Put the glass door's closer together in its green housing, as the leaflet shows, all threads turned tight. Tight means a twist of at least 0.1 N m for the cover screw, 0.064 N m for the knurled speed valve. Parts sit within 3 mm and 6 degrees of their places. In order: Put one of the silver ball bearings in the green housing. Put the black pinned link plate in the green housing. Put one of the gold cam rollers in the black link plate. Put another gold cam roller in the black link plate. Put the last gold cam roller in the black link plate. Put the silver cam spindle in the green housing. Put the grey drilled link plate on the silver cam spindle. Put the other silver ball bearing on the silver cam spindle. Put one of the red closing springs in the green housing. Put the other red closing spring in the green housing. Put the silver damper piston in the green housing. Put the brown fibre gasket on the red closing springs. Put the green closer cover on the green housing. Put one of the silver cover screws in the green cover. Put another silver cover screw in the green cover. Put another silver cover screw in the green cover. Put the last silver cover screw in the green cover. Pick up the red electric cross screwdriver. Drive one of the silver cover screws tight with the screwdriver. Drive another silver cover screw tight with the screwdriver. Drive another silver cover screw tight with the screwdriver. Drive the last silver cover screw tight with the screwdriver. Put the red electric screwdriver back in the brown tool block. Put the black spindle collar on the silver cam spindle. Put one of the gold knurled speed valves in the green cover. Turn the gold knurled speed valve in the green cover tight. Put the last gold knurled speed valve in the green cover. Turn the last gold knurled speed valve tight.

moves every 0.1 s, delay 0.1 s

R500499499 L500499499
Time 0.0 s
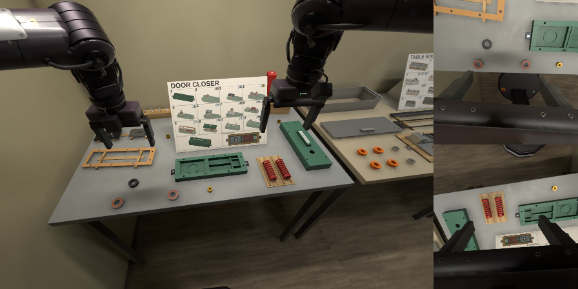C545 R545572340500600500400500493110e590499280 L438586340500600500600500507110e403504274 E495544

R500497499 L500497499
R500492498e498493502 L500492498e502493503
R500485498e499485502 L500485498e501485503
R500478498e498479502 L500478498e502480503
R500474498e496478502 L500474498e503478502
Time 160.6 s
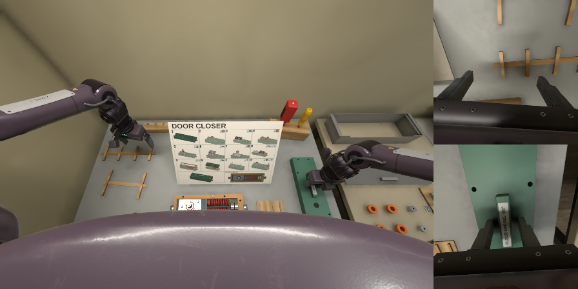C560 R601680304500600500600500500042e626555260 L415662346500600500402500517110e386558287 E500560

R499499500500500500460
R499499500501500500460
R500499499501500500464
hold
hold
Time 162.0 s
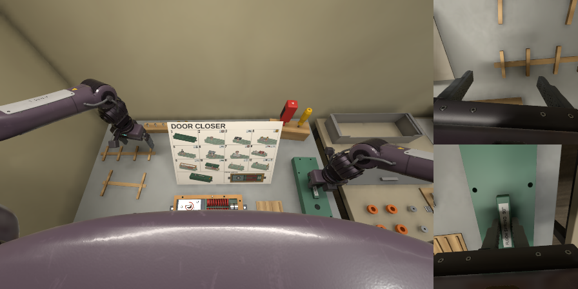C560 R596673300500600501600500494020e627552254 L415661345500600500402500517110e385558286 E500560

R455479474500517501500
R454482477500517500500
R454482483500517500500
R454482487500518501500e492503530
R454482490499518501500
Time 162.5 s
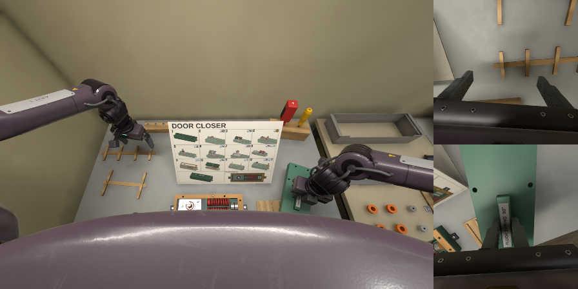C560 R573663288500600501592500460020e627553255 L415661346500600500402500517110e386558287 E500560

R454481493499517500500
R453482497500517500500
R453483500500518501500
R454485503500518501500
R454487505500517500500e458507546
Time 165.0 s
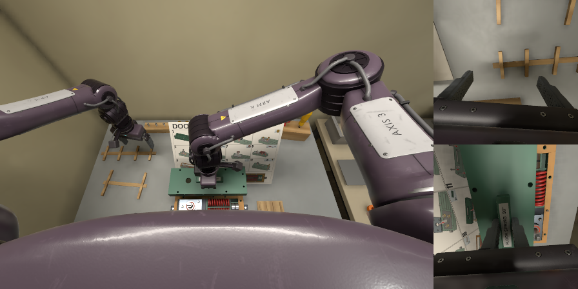C560 R494653300501600501500501400020e558552312 L416662345500600500402500517110e387557286 E500560

R501491458500499499500
R501500469
R501509483
R502511495
R502509499
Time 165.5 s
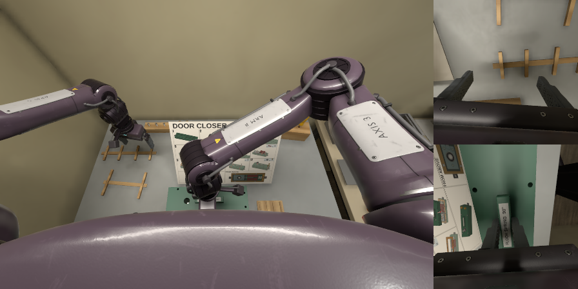C560 R493654284502600500501500400020e553555312 L416662346500600500402500517110e387557287 E500560

R501511499
R501513497
R500507498
hold
hold
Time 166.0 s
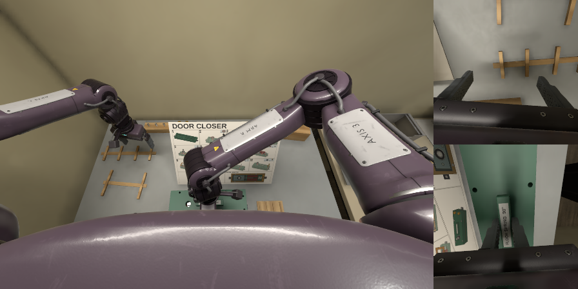C560 R493662283502600500501500400020e552560311 L416662345500600500402500517110e387557286 E500560

R501495499
hold
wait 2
R502496499
hold
hold
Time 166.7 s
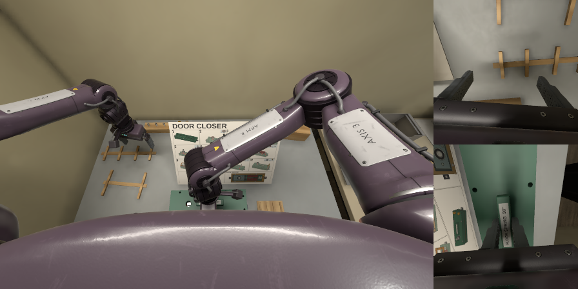C560 R494662283502600500501500400020e552560311 L416662345500600500402500517110e387557286 E500560

hold
R500502498
R500508498500500501500
R501506498
R502502499
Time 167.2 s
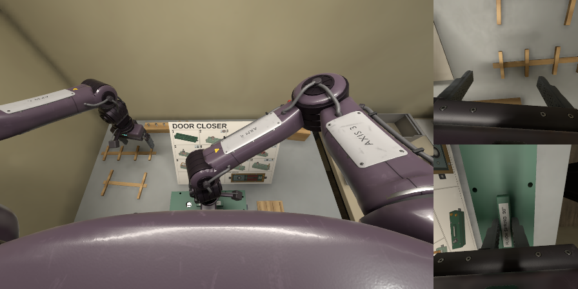C560 R494666283501600500501500400020e552562311 L416662345500600500402500517110e387557286 E500560

R501500499
R500499498
R500498498
hold
hold
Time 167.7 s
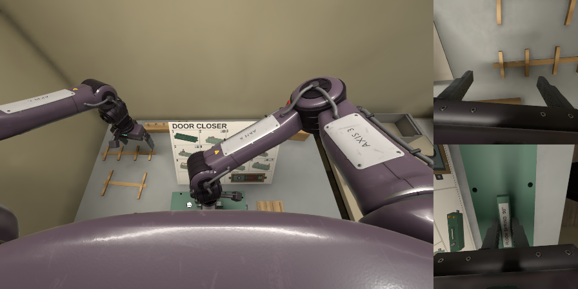C560 R493668283501600500500500400020e552564310 L416662345500600500402500517110e387557286 E500560

hold
R501502498
R501509498
R502509498e498505498
R501505499e499502499
R501501498e499502499
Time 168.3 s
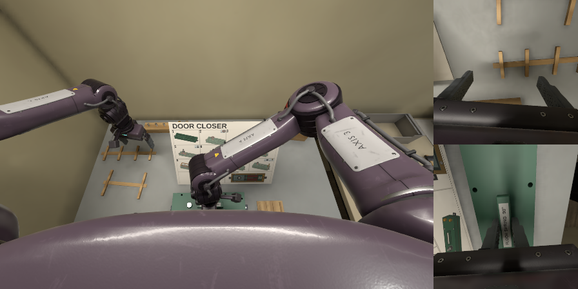C560 R494672283501600500500500400020e551566309 L416662345500600500402500517110e387557286 E500560

Re501500500
Re500497501
hold
hold
R501500499500500501510
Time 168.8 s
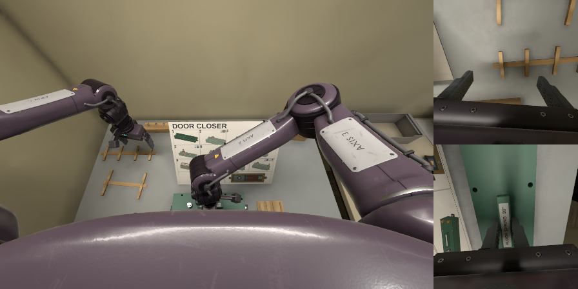C560 R494673283501600500500500400020e551567309 L416662345500600500402500517110e387557286 E500560

hold
hold
R501500499500500500500
hold
hold
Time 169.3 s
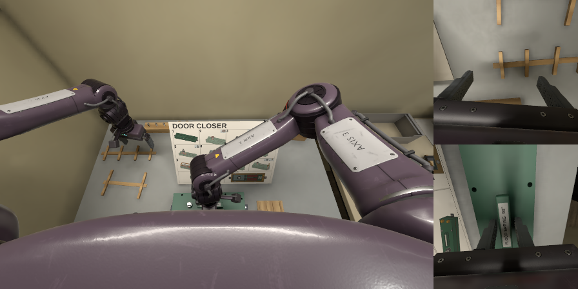C560 R493674283500600500500500400030e551567310 L416662346500600500402500517110e387557287 E500560

hold
hold
R504486500 L502499501500495500460
R509475504 L504499503499490500460
R521478511e524478506 L506499504499486500460
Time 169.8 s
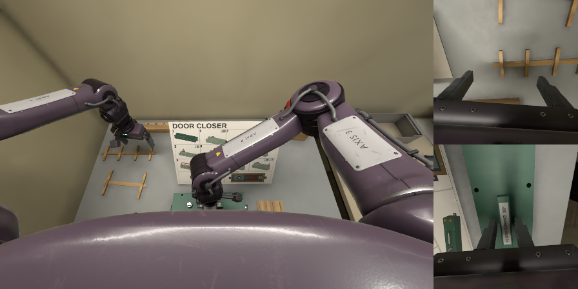C560 R495670284500600500500500400030e553566310 L416662346500600500401500512110e387558287 E500560

R534486517e536478504 L506499506499484500500
R544490519e545480500 L506499506499482500500
R550493519e550482495 L507499506499482500460
R551494518e552483490 L506499505499482501460
R552494516e552483485 L506499505499482500460
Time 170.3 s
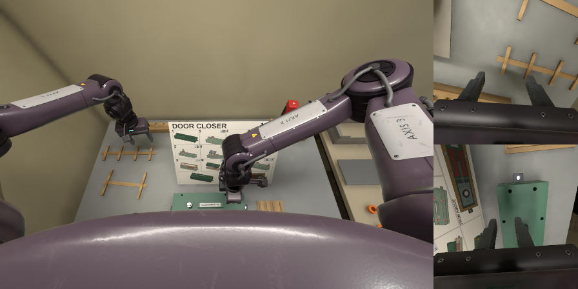C560 R516663293500600500500500400030e573555310 L419662350501600497402500480070e390560290 E500560

R552494515500500500500e552488478 L506499506499482500460
R551494515e555495471 L505499506499482500463
R552495516e552500465 L506499506499482499500
R552495518e547499463 L506499505499482499500
R550494520e539498464 L506499506500482500500
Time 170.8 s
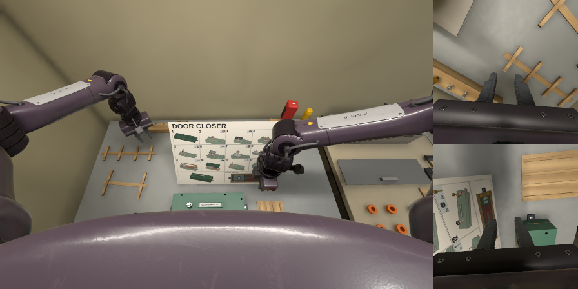C560 R544661303500600500500500400030e603550296 L422662354503600495415500447028e394562294 E500560

R549494523e529497468 L506500506500482500500
R547496527 L506500506499482499500
R543497531 L505499506499482499500
R539501536500500500500 L505500506499482499500
R535504539 L505500507500482499500
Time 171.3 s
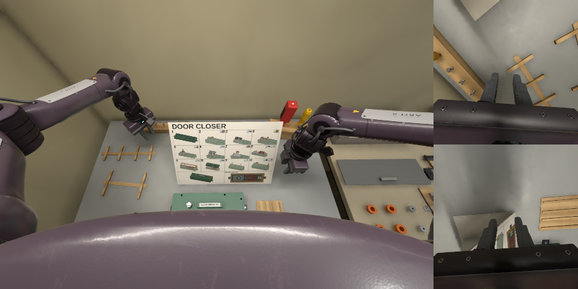C560 R569659318500600500500500400030e617548279 L424663358505600495439500421025e398565296 E500560

R530506543 L505500506500482499500
R525506544 L505499506500482499500
R517504539e482501522 L505499506500482499500
R510502531 L505499506500482499500
R505500518 L505499506500482499500
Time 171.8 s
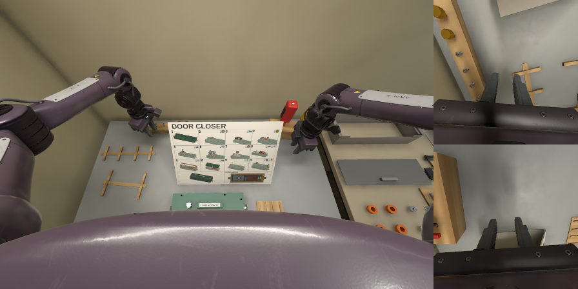C560 R584662340500600499500499400030e612548285 L428663362509600497470500405025e401566297 E500560

L505499506500482499500
L505500505500482499500
L505499505500482499500
R500499499 L506499506500482499500
L505500507500482499500
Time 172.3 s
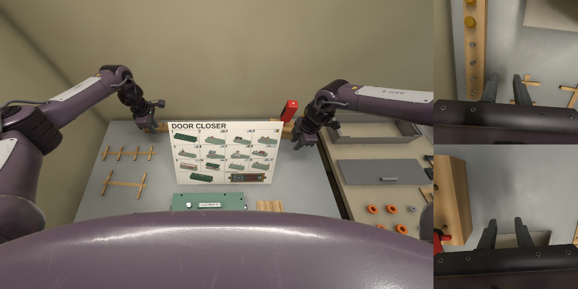C560 R585662343500600500500500400030e610549288 L431663366511599500505500400025e403569298 E500560

L505500507500482499500
L505499506501482498500
L505499506501482499500
L504500506501482499500
L506499506501482499500
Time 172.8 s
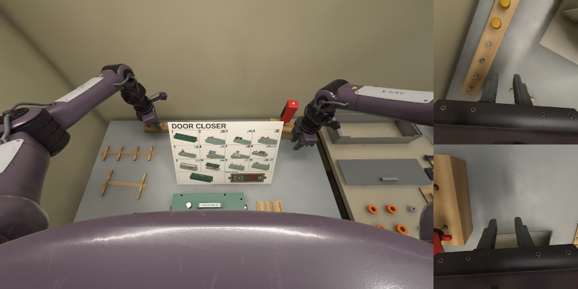C560 R585662343500600500500500400030e610549288 L434663371512599505539500408025e406571299 E500560

L504500506501482499500
L505500507501482499500
L505500506501482499500
L505499506501483499500
L504499506501482499500
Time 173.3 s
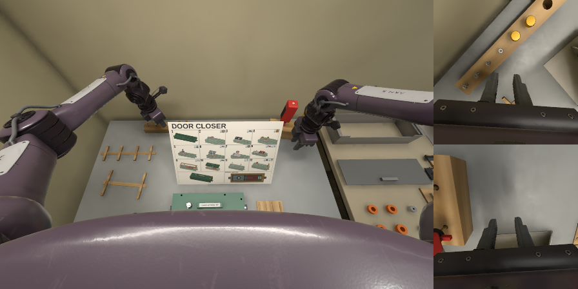C560 R585662343500600500500500400030e610548288 L436663375511599511568500427025e408573299 E500560

L504499506501482499500
L504500506501482499500
L504499507501482500500
L504499506501482500500
L505499506501482499500
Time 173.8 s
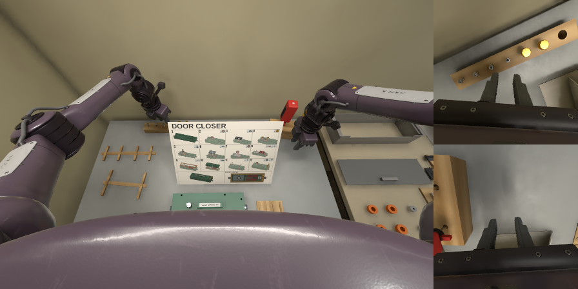C560 R585662343500600500500500400030e610548288 L439663380508598516589500455025e411575300 E500560

L504500506501482500500
L504499506502482500500
L504500506502483500500e512499505
L502504504501484500500
L502508504501486500500
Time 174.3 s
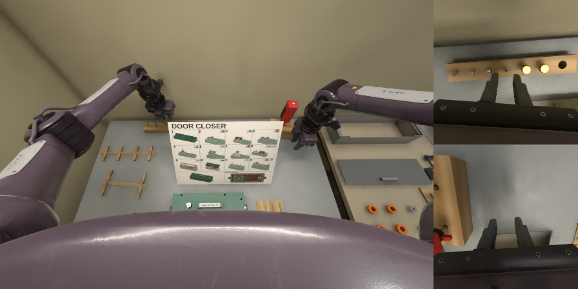C560 R585662343500600500500500400030e610549288 L441664384502598520599500488025e415577301 E500560

L502516502501491500500
L501520500501496500500
L499513498
L499503498
hold
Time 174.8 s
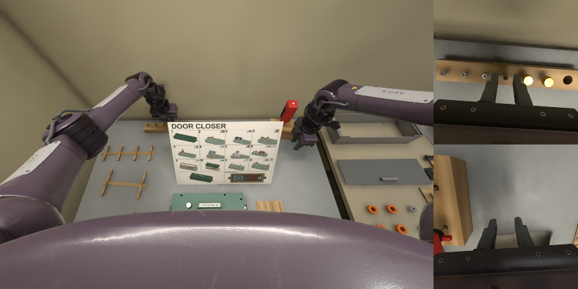C560 R584662343500600500500500400030e610549288 L442672385500598521600500500025e421579302 E500560

hold
hold
hold
R498499499 L501498497
hold
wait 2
